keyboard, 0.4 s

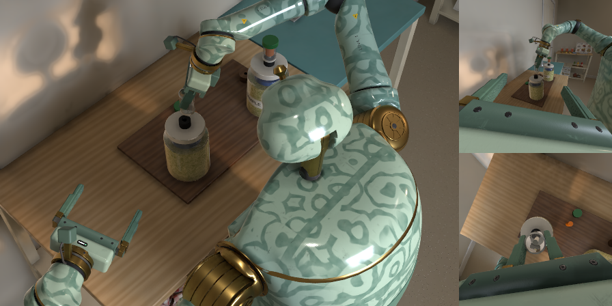R -108 1054 997, -38 92 3, 7 -1 100, 35. L -233 963 634, 31 7 95, 91 25 -32, 110. Base. Camera 1331, 0 79 62, 100 0 0

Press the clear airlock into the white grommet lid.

R> a8 f7 s2 x10
